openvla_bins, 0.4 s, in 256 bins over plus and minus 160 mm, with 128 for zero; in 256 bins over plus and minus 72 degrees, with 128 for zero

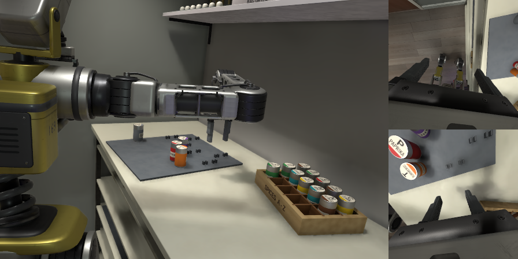R 83 30 1059, -10 96 27, 88 -5 48, 56. L -473 -163 1029, -10 96 27, 99 6 16, 110. Base. Camera 444, 10 -96 -27

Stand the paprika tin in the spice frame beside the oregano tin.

52 119 160 126 152 135 130 128 128 128 128 128 128 255 128 128 128
